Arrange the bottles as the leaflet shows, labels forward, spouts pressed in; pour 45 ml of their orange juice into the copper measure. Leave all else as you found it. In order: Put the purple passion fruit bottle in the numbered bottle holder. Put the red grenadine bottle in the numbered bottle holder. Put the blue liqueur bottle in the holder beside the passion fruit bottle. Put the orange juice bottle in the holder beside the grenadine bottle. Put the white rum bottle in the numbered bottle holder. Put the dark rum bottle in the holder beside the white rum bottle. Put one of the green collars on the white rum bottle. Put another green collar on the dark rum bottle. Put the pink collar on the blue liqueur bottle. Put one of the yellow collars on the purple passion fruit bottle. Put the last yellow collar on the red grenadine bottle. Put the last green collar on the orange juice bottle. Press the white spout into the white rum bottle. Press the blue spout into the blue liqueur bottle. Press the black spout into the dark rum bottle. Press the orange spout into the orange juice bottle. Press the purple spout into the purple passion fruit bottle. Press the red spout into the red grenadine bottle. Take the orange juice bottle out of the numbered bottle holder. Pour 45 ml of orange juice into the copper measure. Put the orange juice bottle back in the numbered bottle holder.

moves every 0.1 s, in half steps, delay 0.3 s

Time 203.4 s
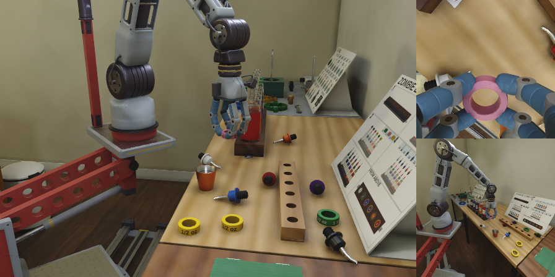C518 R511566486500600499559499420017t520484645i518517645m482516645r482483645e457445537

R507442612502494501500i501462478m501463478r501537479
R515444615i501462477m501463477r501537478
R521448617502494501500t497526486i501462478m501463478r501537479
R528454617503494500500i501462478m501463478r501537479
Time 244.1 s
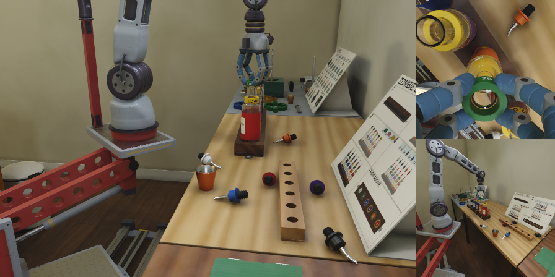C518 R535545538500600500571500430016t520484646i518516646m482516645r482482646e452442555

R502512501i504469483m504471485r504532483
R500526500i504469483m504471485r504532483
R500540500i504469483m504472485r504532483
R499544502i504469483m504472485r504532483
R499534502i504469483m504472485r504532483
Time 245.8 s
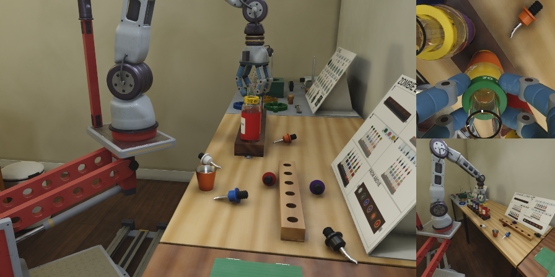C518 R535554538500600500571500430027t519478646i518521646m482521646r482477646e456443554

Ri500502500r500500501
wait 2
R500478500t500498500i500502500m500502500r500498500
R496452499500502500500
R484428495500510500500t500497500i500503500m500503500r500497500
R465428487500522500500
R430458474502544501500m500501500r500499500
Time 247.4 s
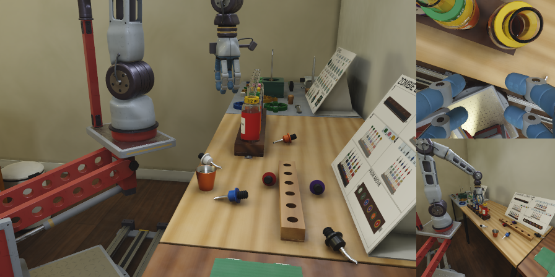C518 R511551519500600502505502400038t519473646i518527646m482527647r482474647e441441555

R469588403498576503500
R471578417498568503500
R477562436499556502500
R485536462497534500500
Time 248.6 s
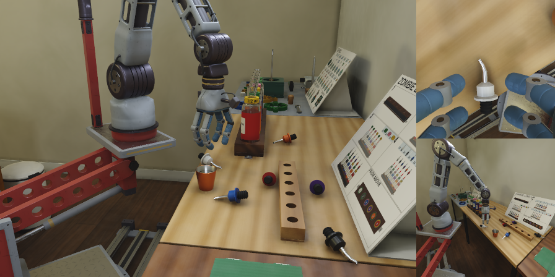C518 R501579488499600501428500430038t519473646i518527646m482527647r482474647e458447533

R499558502500496500500
R499548502
R499536502
R500518500
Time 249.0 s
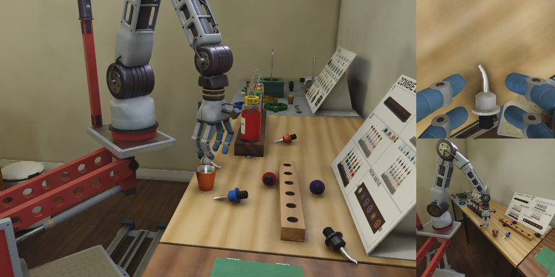C518 R502589488499600502430500428038t519473646i518527646m482527647r482474647e464450527

hold
R500500500
Rt500503500i500497500m500496500r500504500
Rt500507500i500494500m500493500r500507500
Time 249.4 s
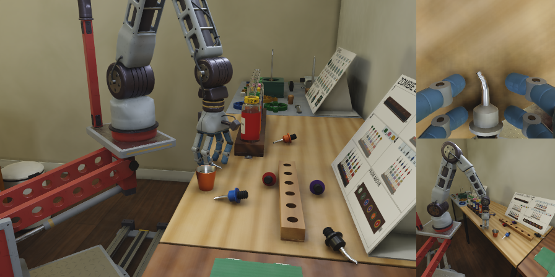C518 R501593488499600502431500428038t519473646i518527646m482527647r482474647e466452524

Rt500509500i500491500m500490500r500510500
Rt500505500i500491500m500495500r500505500
Rt500505500i500496500m500495500r500505500
Rt500501500i500501500m500498499r500502499
Rt500503498i500496498m500492497r500508497
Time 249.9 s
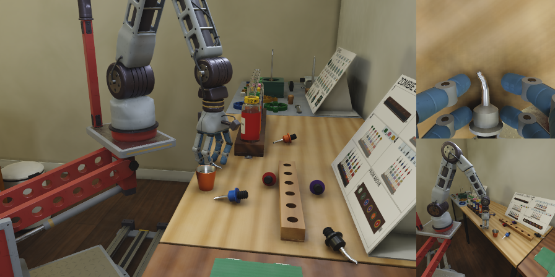C518 R501594488499600501431500428023t519481646i518520646m482520647r482480647e466452524

Rt500507497i500489496m500486495r500515495
Rt500512495i500482492m500479491r500521491
Ri500486494r500521491
Rt500505498i500493497
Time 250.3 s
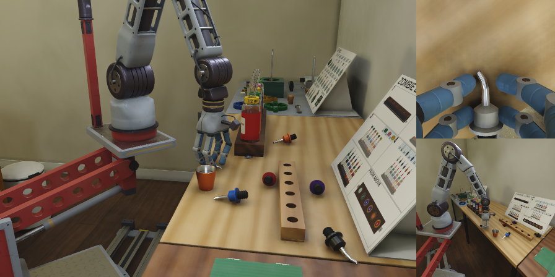C518 R501594488499600501431500428015t519485645i518516645m482519647r482481647e466452524

Rt500500501i500499500m500483494r500516494
Rt500493503i500509504m500494498r500506498
Rt500493503i500510504m500495499r500505499
Rt500496501i500505502m500492497r500508497
Rt500505498i500493497m500484494r500516494
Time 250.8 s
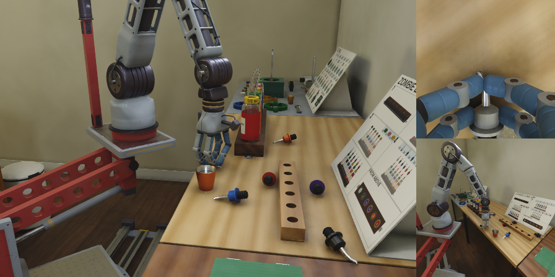C518 R501594488499600501431500428000t519491643i518505641m482518646r482482646e466452524

Rt500509495i500487494m500479491r500521491
R500494500t500508497m500479492
R500464503500496500500t500504498i500495498
R500432510497488500500t500497501i500504502m500489496r500511496
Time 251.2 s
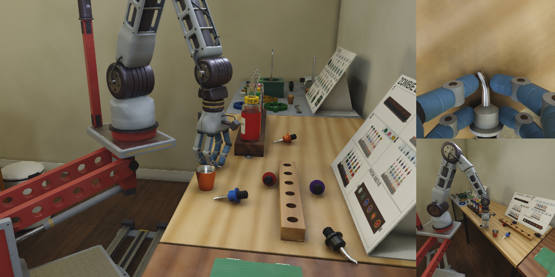C518 R501594488499600501431500428003t519489644i518508643m482518646r482482646e466452524

R501420533492460504500t500492503i500510504m500495499r500505499
R500426557489432509500t500493503
R501432577486410512500t500501500i500500501m500488496r500512496
R499434583485404517500t500509496i500489495m500480492r500520492
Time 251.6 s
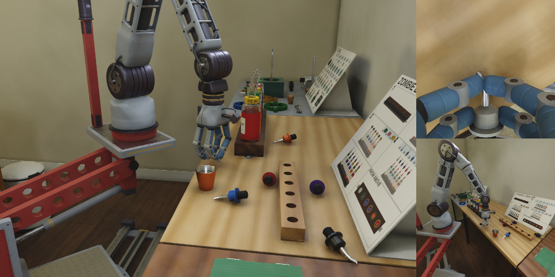C518 R501585489499600500435499424000t519490643i518506642m482518646r482482646e460447533

R498436585486402519500t500509496i500487494m500479491r500521491
R498438585488402523500
R498438585490402527500t500500501i500499500m500484494r500517494
R500440584490404530500t500493503i500509504m500494499r500506499
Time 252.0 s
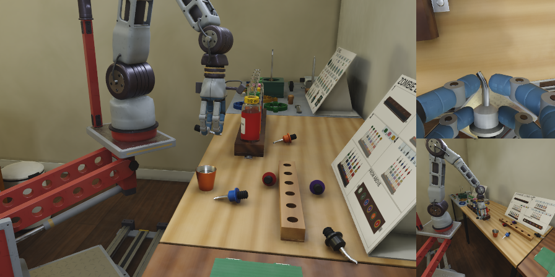C518 R501571504493599487492486401000t519492643i518506642m482518646r482482646e448442551

R501442583492404531500t500493503i500510504m500495499r500505499
R505446581492404531500t500496501i500505502m500492497r500509497
R508450578492404531500t500505498i500493497m500484494r500517494
R510454574492406531500t500510496i500487494m500479491r500521491
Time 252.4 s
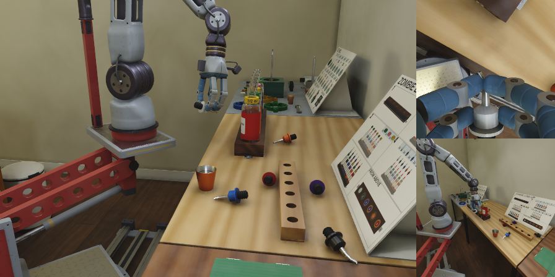C518 R500558520489595472559484421005t519488645i518509643m482519647r482481647e434440559

R514458572490406530500
R518462570488406531500t500504498
R520466567485406531500t500497501i500504502m500489496r500511496
R524470565480408530500t500492503i500510504m500495499r500505499
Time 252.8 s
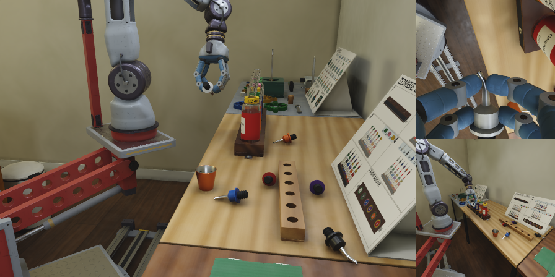C518 R502548535492591459597498476000t519492643i518505641m482518646r482482646e427440559

R527474562476408530500
R531478560472408529500t500501500i500500499m500488496r500512496
R533480556466410530500t500509496i500489495m500480492r500520492
R534484555460412531500t500509496i500487495m500479491r500521491
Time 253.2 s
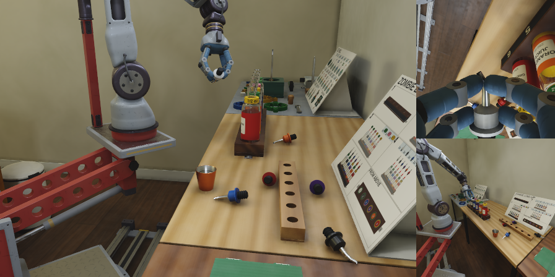C518 R507541548505584446590520539008t519487645i518510644m482519647r482481647e426440557

R536486553454416533500i500492497
R536486553450420535500t499500500i500499500m500484494r500516494
R537486554443426538500t500493502i500509503m500494498r500506498
R537486554440430538500t500493503i500510504m500495499r500505499
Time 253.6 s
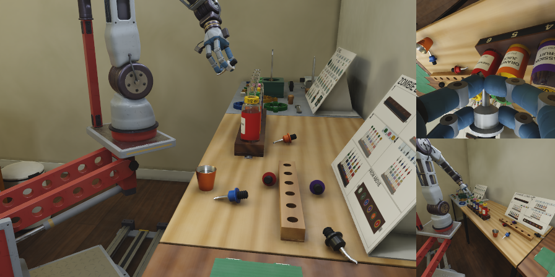C518 R514536559526572436545550574000t519492643i518505641m482518646r482482646e432440558

R536488556435434539500t500497501i500505502m500492497r500508497
R533486556432436539500t500505498i500494497m500484494r500516494
R535490560429440540500t500509496i500487494m500479491r500521491
R533490564427442539500m500479492
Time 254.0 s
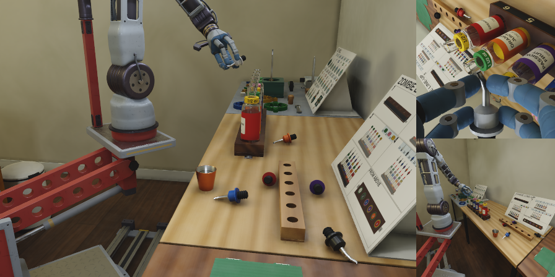C518 R522533570545554428491582556010t518486645i518512644m482519647r482481647e441441567

R534494569425444535500i500494498
R530494571424446533500t500497501i500504502m500489496r500511496
R532496575420450528500t500493503i500510504m500495499r500505499
R529496578416454523500
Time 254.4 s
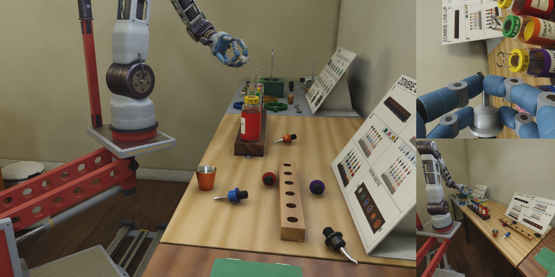C518 R529530583563532429454589499000t518492642i518504641m482518646r482482646e448443578

R530500581410460518500t500501500i500501500m500488496r500512496
R529502583407466512500t500508496i500489495m500480492r500520492
R533504581406474506500t500509496i500487494m500479491r500521491
R534504572413482501500t500505498i500491497m500479492
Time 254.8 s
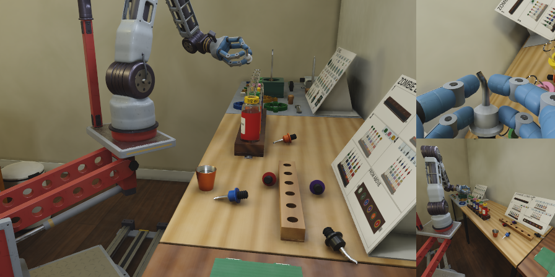C518 R536528599581508442450560438011t518486645i518513644m482519647r482481647e455448592

R542510541438490500500t500500501i500499500m500483494r500516494
R546512511467496498500t500493503i500509504m500494498r500506498
R532508496487498498500i500510504m500495499r500505499
R514504498t500497501i500505502m500492497r500508497
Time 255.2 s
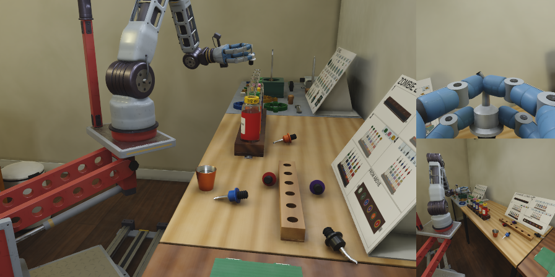C518 R543528615589480460461508408000t518492643i518505641m482518646r482482646e465457606

Rt500505498i500494497m500484494r500516494
Rt500509496i500487494m500479491r500521491
Rm500479492
R499506502499500502500i500494498
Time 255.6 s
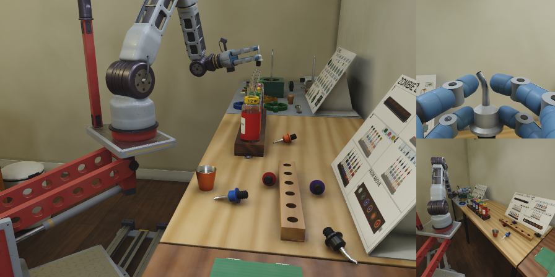C518 R548529615590476463462500408010t518487645i518512645m482519646r482482646e469459607

R498514503500500503500t500497501i500504502m500489496r500511496
R498524503502500504500t500493503i500510504m500495499r500505499
R499532502
R499538502t500501500i500500499m500488496r500512496
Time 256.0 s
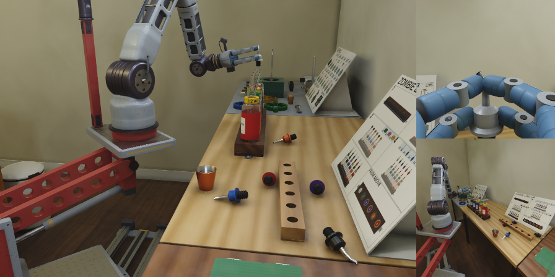C518 R548530615590476463462500408000t518492643i518505641m482518646r482482646e469459608

R499538502499500502500t500508496i500489495m500480492r500520492
R500532500t500509496i500487494m500479491r500521491
R500526500t500505498i500492497
R501520498t500500501i500499500m500484494r500517494
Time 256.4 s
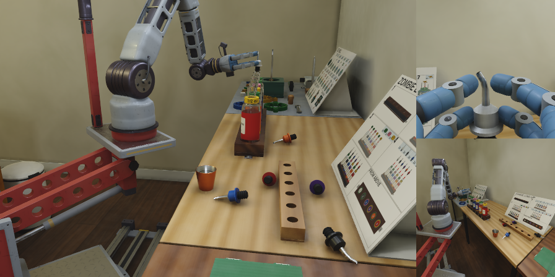C518 R548537616590478463462500408007t518488644i518511643m482518646r482482646e472463613

R500516500t500493503i500509504m500494498r500506498
R500508500i500510504m500495499r500505499
R500500500t500497501i500505502m500492497r500509497
R501492498t500505498i500494497m500484494r500516494
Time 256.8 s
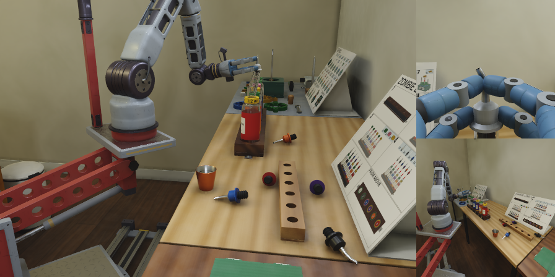C518 R548540616590477463462500408000t518491643i518505642m482518646r482482646e473465615

R501488498t500509496i500487494m500479491r500521491
R500488500
Ri500494498m500480492
R500496500t500497501i500504502m500489496r500511496
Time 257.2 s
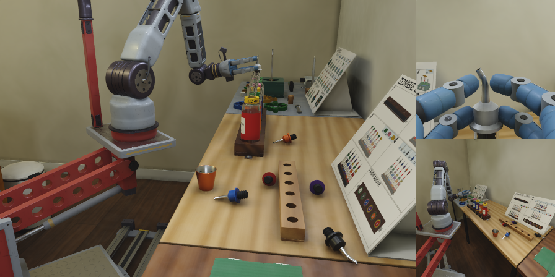C518 R548539616590478463462499408003t518490644i518508643m482518646r482482646e472464613

Rt500493503i500510504m500495499r500505499
hold
Rt500501500i500500499m500488496r500513496
Rt500508496i500489495m500480492r500520492
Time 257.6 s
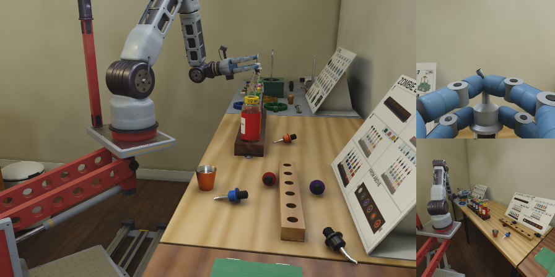C518 R548538616590478463462499408000t518490643i518506642m482518646r482482646e472463613

Rt500509496i500487494m500479491r500521491
Rt500505498i500492497m500479492
Rt500501500i500497499m500482493r500518493
Rt500495502i500507503m500492497r500508497
